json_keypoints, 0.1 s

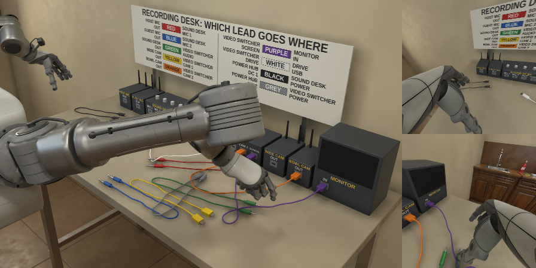R 581 -419 961, 44 4 -90, 8 -100 0, 53, tips 11 3 134, 17 98 135, 7 47 80, -11 43 71. L 501 437 1094, 27 -32 -91, -77 -64 0, 104, tips 9 10 133, 25 -112 135, 6 -113 135, -11 -113 131. Base. Camera -206 -934 1609, 65 61 -45, 68 -73 0
{"right": {"points": [528.7, -422.8, 1068.6, 578.4, -382.4, 960.8, 583.9, -454.8, 960.7], "thumb": [10.9, 3.5, 133.8], "index": [16.5, 98.1, 135.2], "middle": [7.1, 46.6, 80.3], "ring": [-10.7, 43.5, 71.0]}, "left": {"points": [467.9, 476.2, 1202.4, 452.9, 397.8, 1093.6, 548.1, 476.7, 1093.9], "thumb": [8.8, 9.9, 133.1], "index": [24.9, -112.5, 134.8], "middle": [6.5, -112.6, 135.3], "ring": [-11.4, -113.2, 131.3]}, "base": [0.0, 0.0, 0.000]}

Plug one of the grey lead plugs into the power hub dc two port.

{"right": {"points": [486.8, -402.4, 1048.4, 534.5, -367.4, 939.9, 540.6, -426.2, 939.7], "thumb": [13.4, 13.7, 127.1], "index": [16.6, 88.0, 128.7], "middle": [6.9, 46.8, 79.7], "ring": [-10.7, 44.2, 70.3]}, "left": {"points": [468.0, 476.2, 1202.3, 453.1, 397.8, 1093.4, 548.3, 476.8, 1093.8]}, "base": [0.0, -0.1, 0.000]}
